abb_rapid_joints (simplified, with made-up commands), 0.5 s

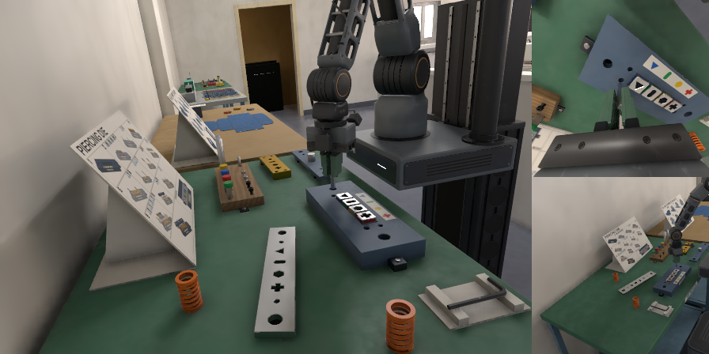R joints -32 16 135 -1 29 -12, 329 169 101, 0 0 -100, -71 71 0, 8. Torso joints 569. Base. Camera 592 870 371, -14 -93 -34, -98 19 -11
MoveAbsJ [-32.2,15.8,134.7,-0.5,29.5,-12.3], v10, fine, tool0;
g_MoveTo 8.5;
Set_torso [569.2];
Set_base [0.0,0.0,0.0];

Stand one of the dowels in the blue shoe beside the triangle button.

MoveAbsJ [-32.4,18.3,134.4,-0.1,27.2,-12.4], v30, fine, tool0;
g_MoveTo 0.0;
